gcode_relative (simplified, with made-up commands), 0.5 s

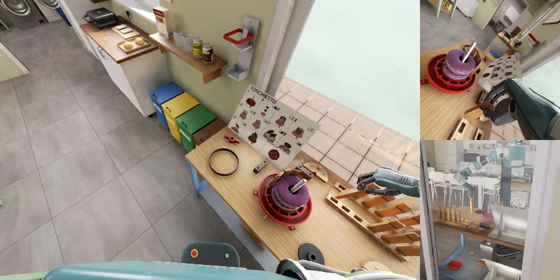R 354 -552 238, 11 4 -99, 68 73 11, 5, tips 15 36 124, 24 56 125, 6 55 125, -10 43 56, -22 42 51. Base. Camera 123 -3 821, 58 4 -81, 6 -100 0

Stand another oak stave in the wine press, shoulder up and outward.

G91 G1 X38.8 Y68.7 Z-0.3 A1.6 B-3.1 C44.4 S0.0
